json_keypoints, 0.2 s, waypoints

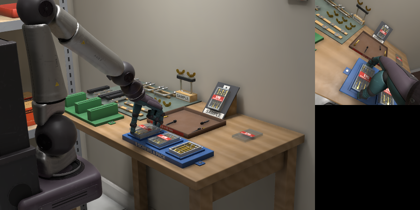R 420 59 46, -5 10 -99, 100 -2 -6, 84, tips 14 -5 125, 24 93 125, 6 94 125, -10 43 55, -22 41 51. Base. Camera -537 -1192 653, 60 74 -32, 77 -64 -4
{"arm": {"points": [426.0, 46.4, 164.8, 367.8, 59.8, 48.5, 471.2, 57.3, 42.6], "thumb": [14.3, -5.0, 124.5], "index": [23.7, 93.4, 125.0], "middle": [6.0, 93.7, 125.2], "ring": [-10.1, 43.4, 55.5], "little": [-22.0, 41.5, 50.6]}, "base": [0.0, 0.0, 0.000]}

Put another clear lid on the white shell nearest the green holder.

{"arm": {"points": [418.7, 57.2, 161.5, 373.5, 61.0, 41.9, 462.5, 58.6, 41.3], "thumb": [15.0, 7.4, 127.0], "index": [23.5, 84.9, 125.6], "middle": [6.3, 87.2, 125.2], "ring": [-10.2, 43.7, 55.3], "little": [-21.7, 41.5, 50.5]}, "base": [-0.5, 0.6, 0.000]}
